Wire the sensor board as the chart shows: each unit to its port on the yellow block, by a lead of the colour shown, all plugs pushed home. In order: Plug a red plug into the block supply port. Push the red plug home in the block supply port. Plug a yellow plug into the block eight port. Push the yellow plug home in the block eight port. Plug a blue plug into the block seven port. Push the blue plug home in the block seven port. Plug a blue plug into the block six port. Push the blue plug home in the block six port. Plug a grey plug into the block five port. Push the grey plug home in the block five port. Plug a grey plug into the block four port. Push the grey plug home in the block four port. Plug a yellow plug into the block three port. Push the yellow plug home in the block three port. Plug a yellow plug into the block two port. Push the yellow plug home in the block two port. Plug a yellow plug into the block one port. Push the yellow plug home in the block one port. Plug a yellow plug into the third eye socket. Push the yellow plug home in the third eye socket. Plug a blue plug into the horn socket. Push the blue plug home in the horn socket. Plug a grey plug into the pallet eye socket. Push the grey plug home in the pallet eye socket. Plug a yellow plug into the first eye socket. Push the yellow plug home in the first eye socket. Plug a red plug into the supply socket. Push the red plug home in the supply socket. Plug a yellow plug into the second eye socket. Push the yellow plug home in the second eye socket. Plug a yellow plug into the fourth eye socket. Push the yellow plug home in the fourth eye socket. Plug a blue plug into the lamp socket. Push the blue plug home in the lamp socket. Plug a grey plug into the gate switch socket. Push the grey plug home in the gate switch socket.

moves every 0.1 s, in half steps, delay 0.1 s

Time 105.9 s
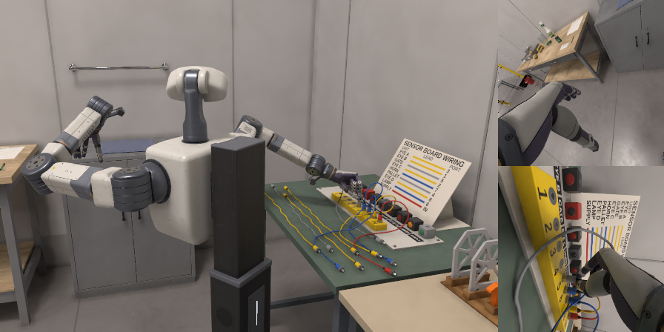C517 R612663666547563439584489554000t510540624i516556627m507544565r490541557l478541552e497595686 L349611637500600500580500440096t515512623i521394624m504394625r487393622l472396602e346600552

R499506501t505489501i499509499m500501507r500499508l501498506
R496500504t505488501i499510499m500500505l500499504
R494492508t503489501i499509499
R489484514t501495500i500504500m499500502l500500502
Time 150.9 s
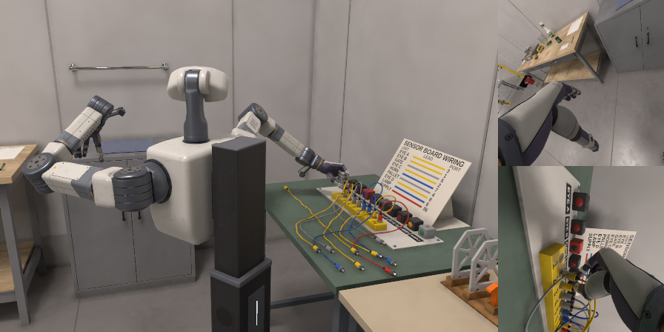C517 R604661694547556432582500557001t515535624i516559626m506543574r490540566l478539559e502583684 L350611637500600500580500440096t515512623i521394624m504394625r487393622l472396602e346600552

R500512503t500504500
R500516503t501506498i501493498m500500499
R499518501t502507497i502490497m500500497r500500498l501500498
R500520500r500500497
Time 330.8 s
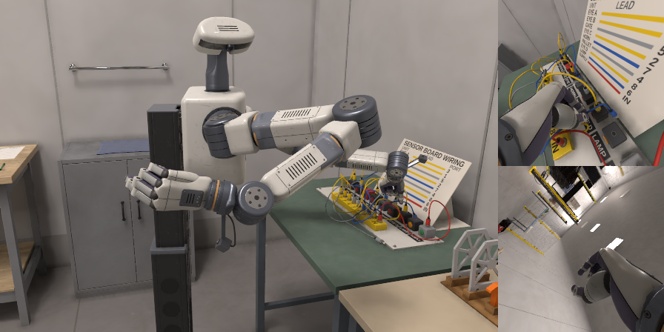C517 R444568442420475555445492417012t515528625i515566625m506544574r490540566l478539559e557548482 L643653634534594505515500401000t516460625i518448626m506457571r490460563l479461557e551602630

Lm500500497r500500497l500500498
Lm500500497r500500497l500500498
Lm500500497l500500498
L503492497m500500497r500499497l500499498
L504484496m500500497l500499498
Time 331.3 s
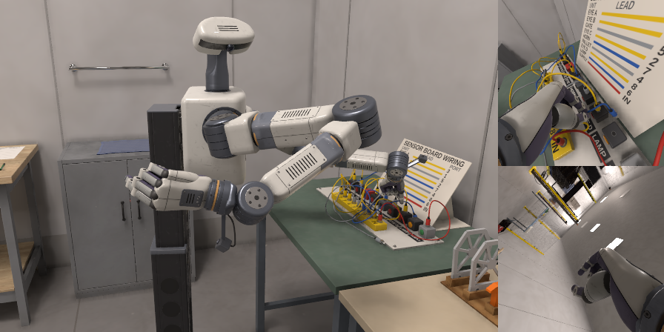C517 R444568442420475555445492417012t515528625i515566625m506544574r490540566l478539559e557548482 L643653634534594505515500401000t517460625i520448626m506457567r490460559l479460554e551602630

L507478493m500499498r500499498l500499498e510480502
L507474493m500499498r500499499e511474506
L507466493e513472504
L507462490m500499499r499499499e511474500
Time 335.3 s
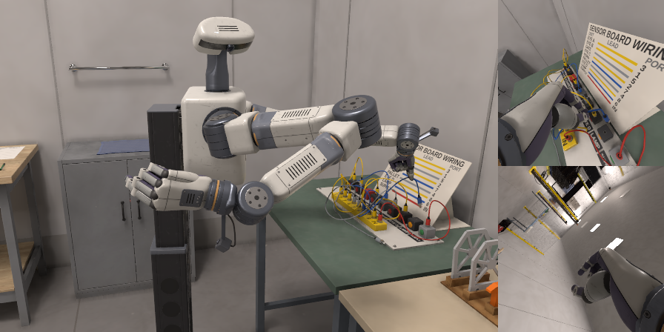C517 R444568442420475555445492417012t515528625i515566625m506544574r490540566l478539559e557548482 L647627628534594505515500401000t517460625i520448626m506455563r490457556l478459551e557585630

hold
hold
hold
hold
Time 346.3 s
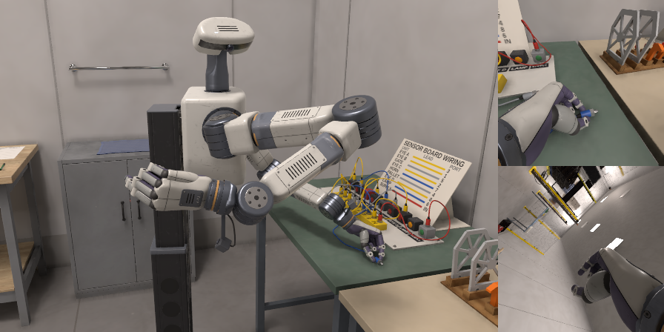C517 R444568442420475555445492417012t515528625i515566625m506544574r490540566l478539559e557548482 L603677565518579441404500471002t517467624i517442625m506456572r490460564l479461557e521633653

Lm500500497r500500497
L500500500i502517493m500500497r500500497l501499498
L500488503m500500497r500500497l500500498e508490509
L500472503t500485495i501514494m500500497l500500498
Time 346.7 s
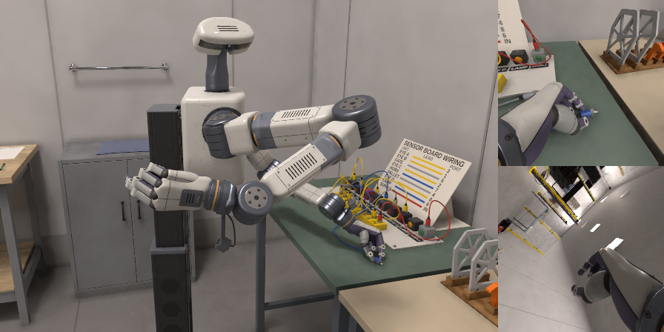C517 R444568442420475555445492417012t515528625i515566625m506544574r490540566l478539559e557548482 L603677565518579441404500471002t516466624i517442625m506456568r490460560l479460554e521632653

L503450503509504497500t501490497i500509497m500500497r500499497l500500498
L501434501518510496500t502492498i500507498m500500497l500499498
L503424503527512496500i501509498m500499498
L504420504531514495500m500499498r500499499e551452509
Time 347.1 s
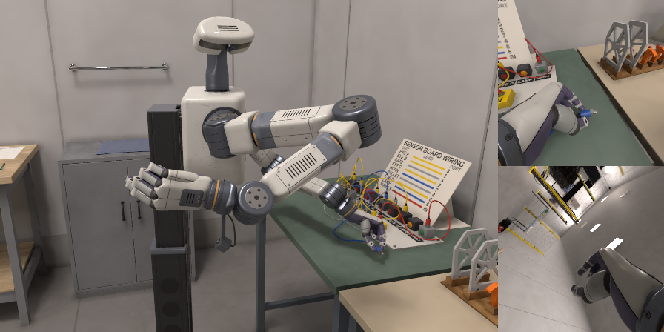C517 R444568442420475555445492417012t515528625i515566625m506544574r490540566l478539559e557548482 L603666566517583447403504475003t516466624i516441626m507456564r490459557l479459552e525629655

L507420507534516495500t501489497i502511496l500499499e555446508
L510420513534516495500t501487496i502513495r499499499e552446505
L511424517534516495500t501485495i502514495r499499499e547446505
L517426523533516493500t501487496i502512496r499498499e542442506
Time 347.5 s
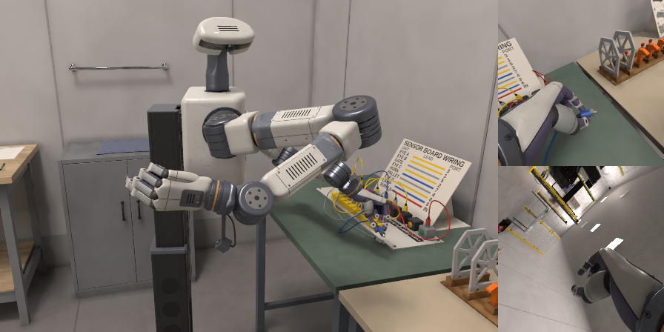C517 R444568442420475555445492417012t515528625i515566625m506544574r490540566l478539559e557548482 L605650568517593467402513488003t516467624i516442625m507455563r490458556l478458551e535619657

L522432531533516493500t501492498i501507498e538440510
L527440538534514495500r500499500
L532448544534514495500
L536454548533514493500
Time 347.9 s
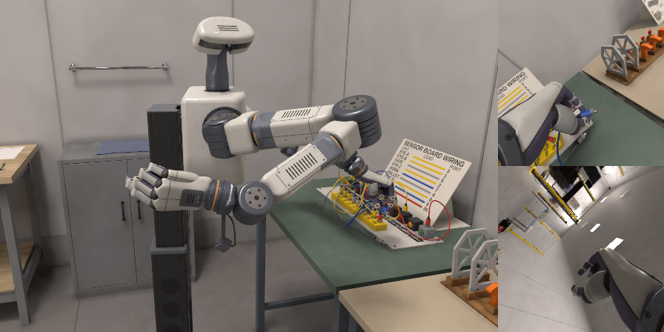C517 R444568442420475555445492417012t515528625i515566625m506544574r490540566l478539559e557548482 L610636576519598489402519503004t516467624i516441626m507455563r490457556l478458551e544607659

L538462553533516493500
L539468554533516493500
L543474556533514493500
L548480554533514493500
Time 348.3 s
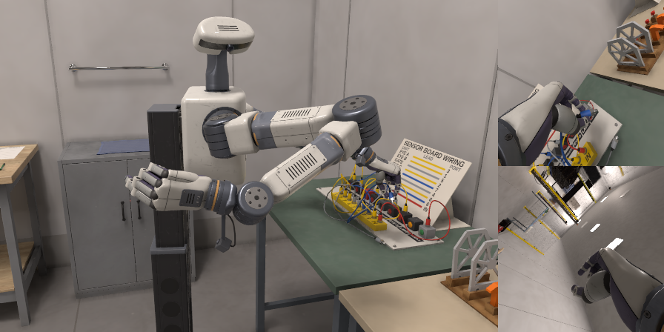C517 R444568442420475555445492417012t515528625i515566625m506544574r490540566l478539559e557548482 L618628589524596511404522519004t517467624i516441626m507455563r490457556l478458551e547596663

L550488554533514493500e508460514
L553494554533516493500t500491497i501509497
L555500553533516493500t500489496i502511496
L556506551533514493500t500491497i501509497
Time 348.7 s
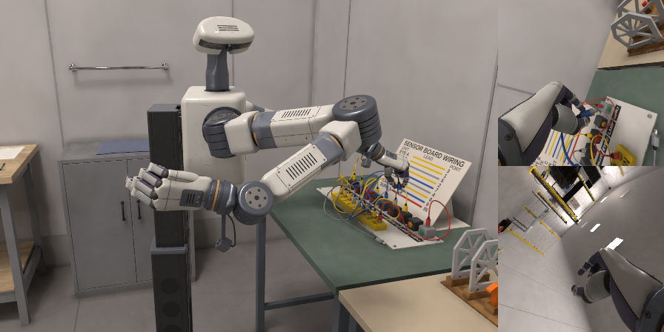C517 R444568442420475555445492417012t515528625i515566625m506544574r490540566l478539559e557548482 L630626601531590531408519535003t517467624i516441626m507455563r490457556l478458551e549589666

L556510549533514493500t500489497i501510497
L556516546534516492500t501487496i502512496
L556522543534516492500t501485496i503514495
L556530543533516493500t501484495i503516494
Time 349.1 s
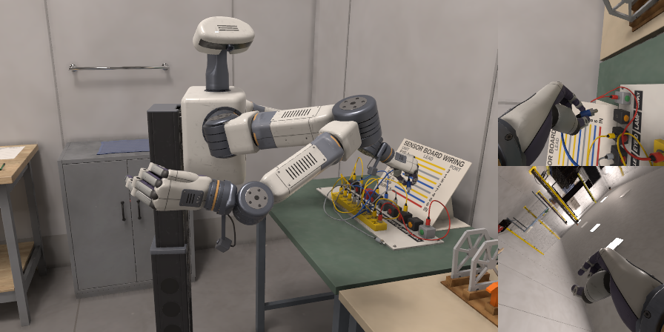C517 R444568442420475555445492417012t515528625i515566625m506544574r490540566l478539559e557548482 L642628612540578548414513549003t517466624i516441626m507455563r490457556l478458551e550585665

L551540540533514493500t501483494i503518493e507498485
L544550536531514492500e506510480
L532552524528514492500e503518480
L518554516524512496500
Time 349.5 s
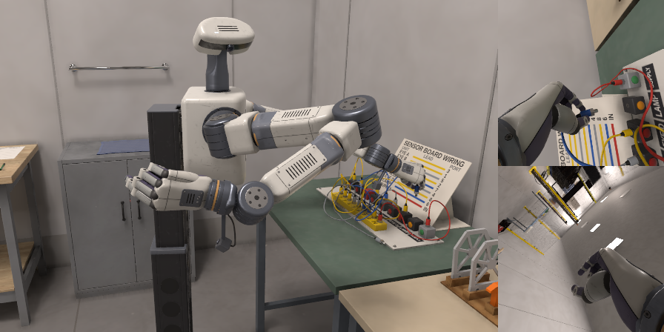C517 R444568442420475555445492417012t515528625i515566625m506544574r490540566l478539559e557548482 L653636621549563560420504560002t517466624i516441626m507455563r490457556l478458551e551586662

L508544506514508497500t501486495i502515494
L504528501506504497500t501488496i502514495
L501514501t500493498i501508497
L500506500500500500500
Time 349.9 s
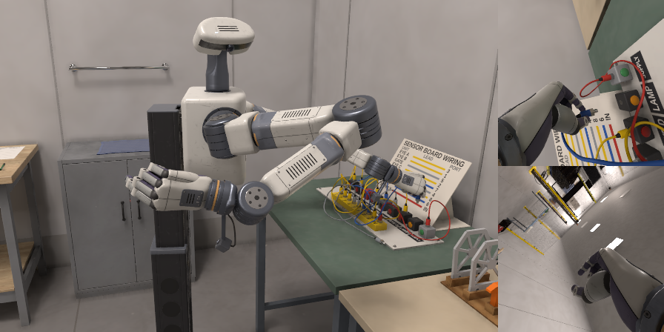C517 R444568442420475555445492417012t515528625i515566625m506544574r490540566l478539559e557548482 L655644622553556564423500564003t517466624i516441626m507455563r490457556l478458551e551590658

hold
hold
hold
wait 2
L500514500
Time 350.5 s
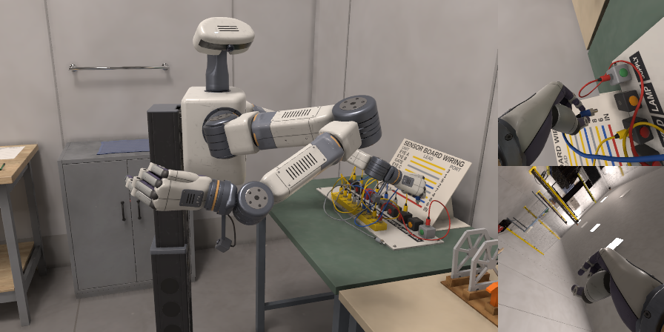C517 R444568442420475555445492417012t515528625i515566625m506544574r490540566l478539559e557548482 L655644622553556564423500564003t517467624i516441625m507455563r490457556l478458551e552590658

L500528500
L500540500500500503500
L503542500
L501542499499500501500
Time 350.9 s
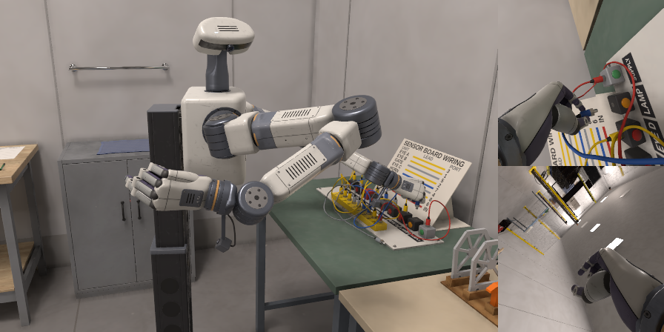C517 R444568442420475555445492417012t515528625i515566625m506544574r490540566l478539559e557548482 L656652622552557564423499564003t517467624i516441625m507455563r490457556l478458551e551594655

L500536500499500501500
L499530501
L500522500
L500516497
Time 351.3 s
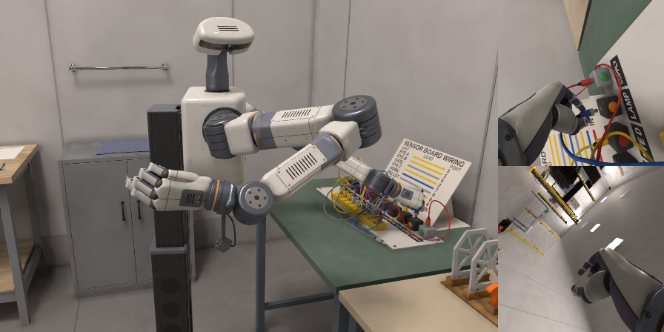C517 R444568442420475555445492417012t515528625i515566625m506544574r490540566l478539559e557548482 L656658622552558563423499564003t517467624i516441625m507455563r490457556l478458551e551597653

L500512500
L500510500
L500508500
hold
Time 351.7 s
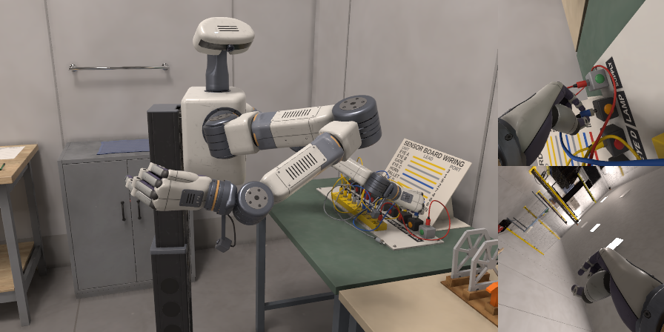C517 R444568442420475555445492417012t515528625i515566625m506544574r490540566l478539559e557548482 L656660622552557563423499564003t516466624i516441625m507455563r490457556l478458551e550599651

Lt501491497i501509497
Lt501490497i501511497
Lt501488496i502513496
Lt502486496i503515495
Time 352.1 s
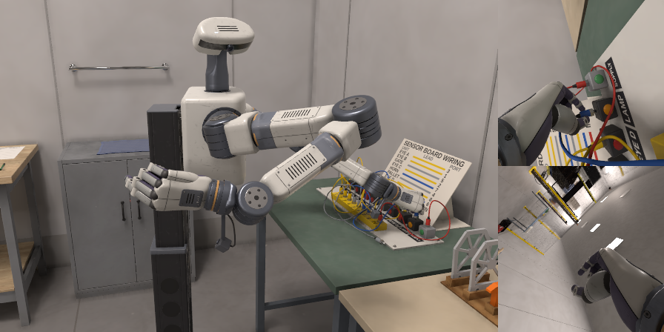C517 R444568442420475555445492417012t515528625i515566625m506544574r490540566l478539559e557548482 L656660622552557563423499564003t516466624i516441626m507455563r490457556l478458551e550599651

Lt502485495i503516494
L500502503t502483494i503518493
hold
hold
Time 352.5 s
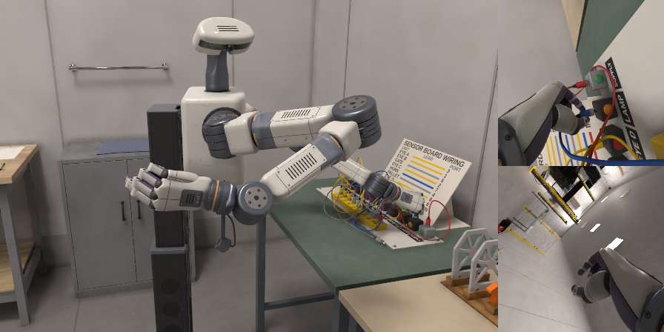C517 R444568442420475555445492417012t515528625i515566625m506544574r490540566l478539559e557548482 L656660622552557563423499564002t516466624i516441626m507455563r490457556l478458551e550599651

hold
L501504501
L503508503
L503510500
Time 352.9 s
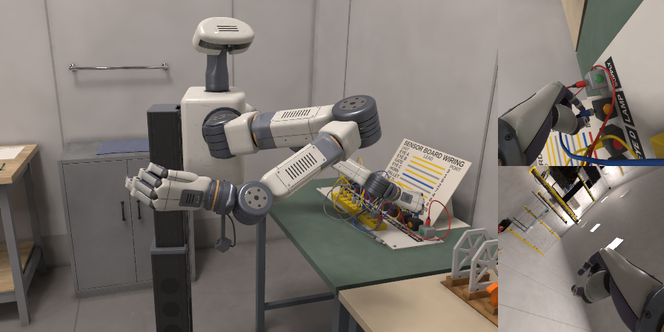C517 R444568442420475555445492417012t515528625i515566625m506544574r490540566l478539559e557548482 L656661622552557563423499564002t516465624i516441626m507455563r490457556l478458551e550599651

L503510500
L501508501
hold
L500506503499500501500
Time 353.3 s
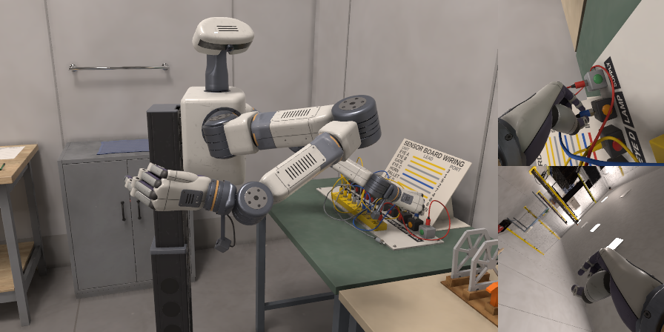C517 R444568442420475555445493417012t515528625i515566625m506544574r490540566l478539559e557548482 L656661622552557563423499564002t515465624i516441626m507455563r490457556l478458551e550599650

hold
L501506501
Lt502488496i502514495
Lt501496499i501505499
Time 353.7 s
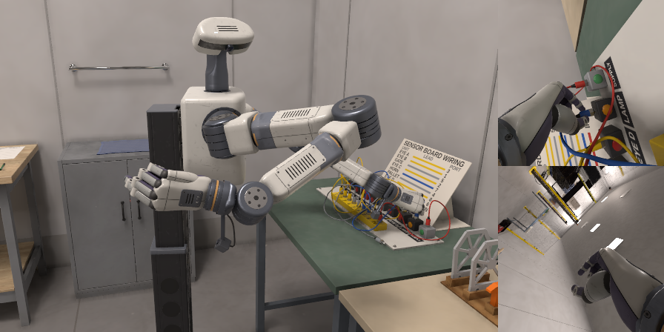C517 R444568442420475555445492417012t515528625i515566625m506544574r490540566l478539559e557548482 L656661622552558563423500564002t515465624i516441626m507455563r490457556l478458551e550599650

L500502503t500501500i500499500
L500494503t500503500i500497500
L500484506t500504500i499496500e503484511
L501476504
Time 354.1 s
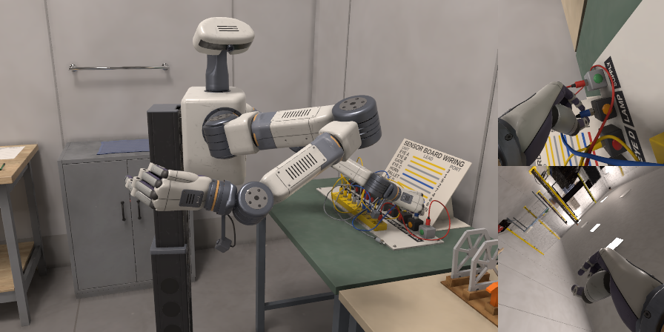C517 R444568442420475555445492417012t515528625i515566625m506544574r490540566l478539559e557548482 L656661622552558563423499564006t515468624i516438626m507455563r490457556l478458551e550599651

L500476503t500501500
L497486500t500501500i500498499m500500502r500501502l500501501
Lm500501507r500502506l501502505
Lm500500505r500501504l500502504
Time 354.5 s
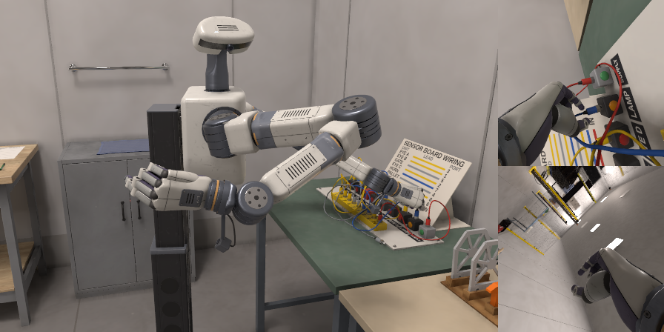C517 R444568442420475555445492417012t515528625i515566625m506544574r490540566l478539559e557548482 L656657623552558563423499564010t515470624i515436625m507455564r490458557l478459551e551596653

Lm500500503r500503504l501502504
Li500501500m500502504r500502504l501502503
Lm500502504l501501503
L500500500t500496500i500504500m499500505r500499504l500500503
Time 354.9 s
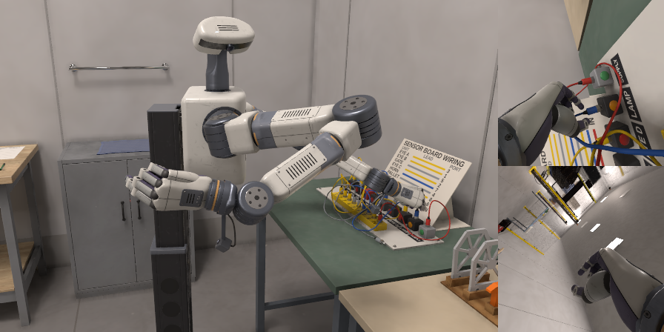C517 R444568442420475555445492417012t515528625i515566625m506544574r490540566l478539559e557548482 L656657623552558563423499564010t515470624i515435625m507457570r490461563l479462557e551596653

L501502501
Li500504500
Lt500497500i500504500
Lt500497500i500504500
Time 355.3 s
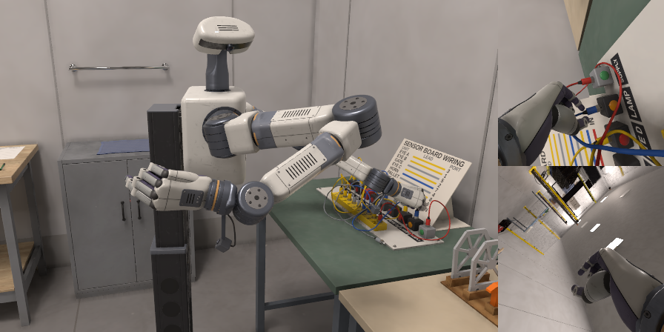C517 R444568442420475555445492417012t515528625i515566625m506544574r490540566l478539559e557548482 L656657623552558563423499564003t515466624i515439625m506457574r490460566l478461559e551596653

L500504500t500497500i501504500
L499506499t500497500i501505500
L499510499t500497500i501505500
L499512499t500496500i500499500
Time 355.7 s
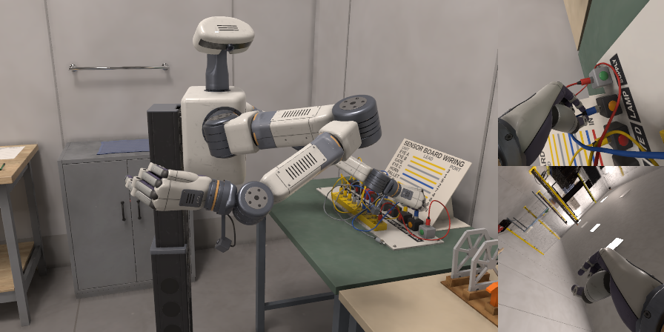C517 R444568442420475555445492417012t515528625i515566625m506544574r490540566l478539559e557548482 L656658623552558563423499564000t515464624i516443626m506457574r490460566l478461559e551597653

L499516499t501495498i501506497r500500499
L499520499t502489496i502514495m501500497r500500497l501499498
L499520501t503484494i504521492
L499522504m500500497r500500497l501499497
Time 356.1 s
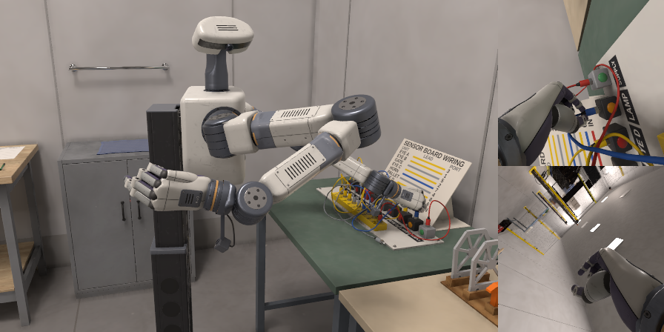C517 R444568442420475555445493417012t515528625i515566625m506544574r490540566l478539559e557548482 L656658622552557563423500564000t514462624i516443626m506456572r490459564l479461558e550598652

Lt502486495i502517493m500500497r500500497
L497520506t500491497i497511496m500500497r500500497l500500498
Lt499495498i497508497m500500497r500500497l500500498
hold
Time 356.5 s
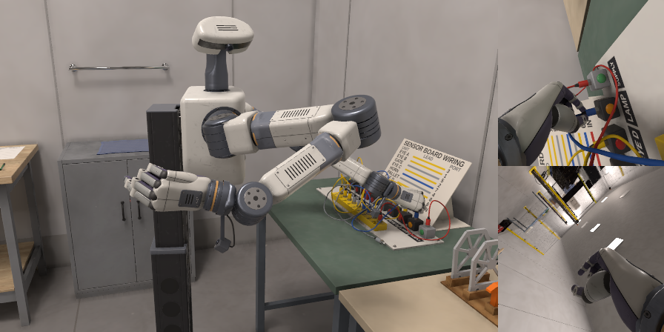C517 R444568442420475555445493417012t515528625i515566625m506544574r490540566l478539559e557548482 L656659622552557563423500564000t514462624i516444625m507456569r490460561l479460555e550598651

hold
L499510504i501508498m500500501r500499501l500500501
L499506504t502497499i501504498m500500502r500500502
L497502503t502504500i500497499m500499503l500500502
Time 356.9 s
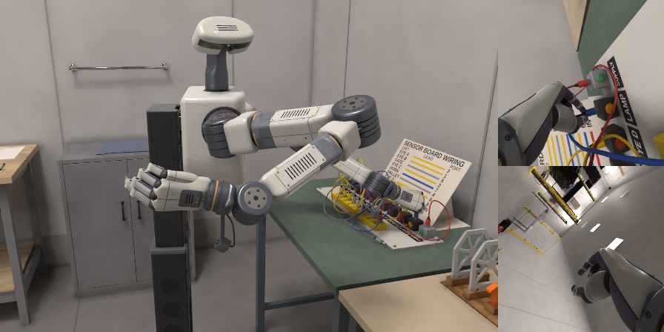C517 R444568442420475555445493417012t515528625i515566625m506544574r490540566l478539559e557548482 L656659622552558563423500564000t514463624i516443626m506456569r490459561l479460555e550598652

L496498501t501508501i499492500m500499504r500500502
L492494494t501509501i499492500m500500502r500500502l500500502
L487486487i499493500m500500502r500500502
L480474477497498500500t500502500i500497500m500500502r500500502l500500502
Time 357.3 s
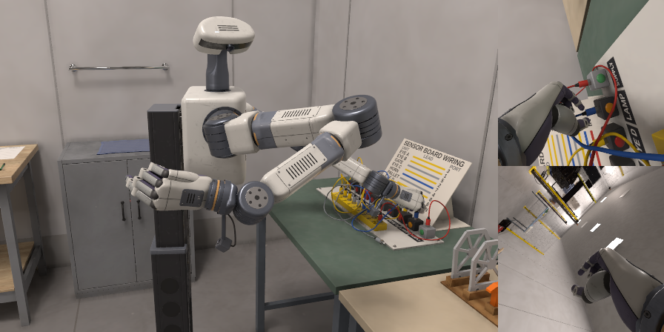C517 R444568442420475555445492417012t515528625i515566625m506544574r490540566l478539559e557548482 L654658622552558563423499564010t515471625i515436625m506456572r490459563l478460557e550598653

L473464473493496501500i500499500r500500502
L473458476483490503500m500501501r500500502
L476456481473486504500l501500501e500482525
L478456486467484504500e498482527
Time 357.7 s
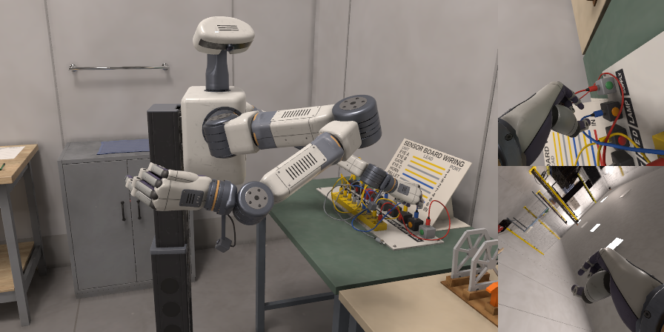C517 R444568442420475555445492417012t515528625i515566625m506544574r490540566l478539559e557548482 L649651616548564560420504560012t515472624i515434625m507456574r490460566l478460559e550596657

L479456490467482504500l500501501
L479458493467482504500
L477456494467482504500
L475458497467482504500
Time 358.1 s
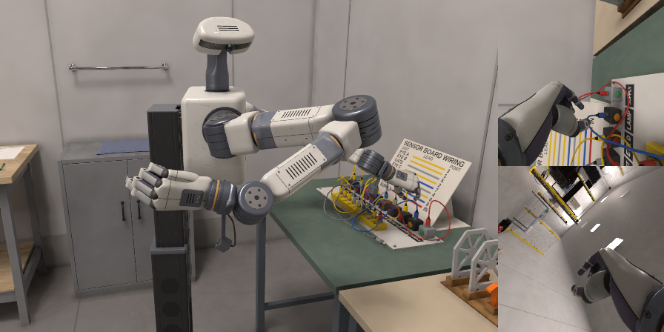C517 R444568442420475555445492417012t515528625i515566625m506544574r490540566l478539559e557548482 L644642614539579548413515547011t515471624i515434625m507456574r490460566l478461560e549593662

L473458496467482504500
L469466497467484504500
L463474494467484504500
L456486493467482504500e483506528
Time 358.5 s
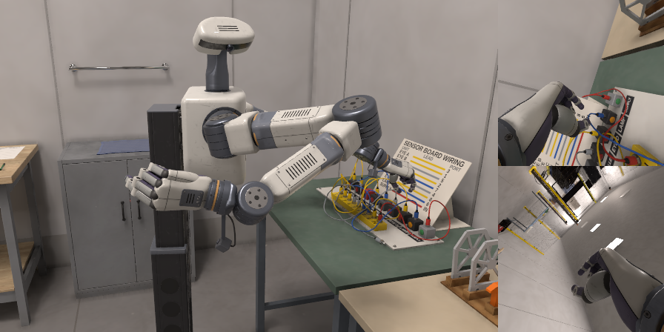C517 R444568442420475555445492417012t515528625i515566625m506544574r490540566l478539559e557548482 L637634612532589532408522531011t515471624i515434625m507456574r490460566l478461560e546593668

L453494493469482505500
L453506493469484505500
L456516493467484504500
L458524494466482505500
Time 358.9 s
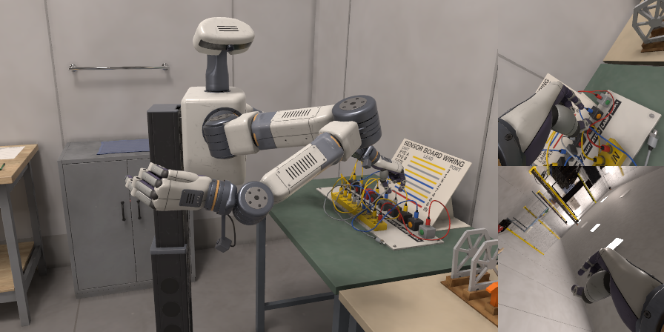C517 R444568442420475555445492417012t515528625i515566625m506544574r490540566l478539559e557548482 L627634610526596513404525514011t515471624i515434625m507456574r490460566l478461560e542595674

L460530494467482504500
L465536495467482504500
L469540497467484504500
L472542497467484504500
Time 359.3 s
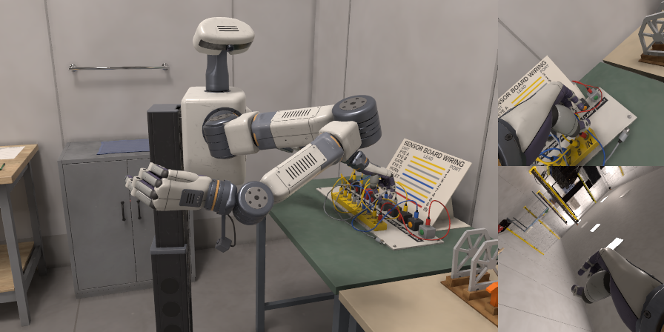C517 R444568442420475555445492417012t515528625i515566625m506544574r490540566l478539559e557548482 L619641608523597492403523495011t515471624i515434625m507456574r490460566l478461560e535603678

L475546497467484504500
L479548498467484504500e466532508
L480550500467482504500e465530507
L484550501467482504500
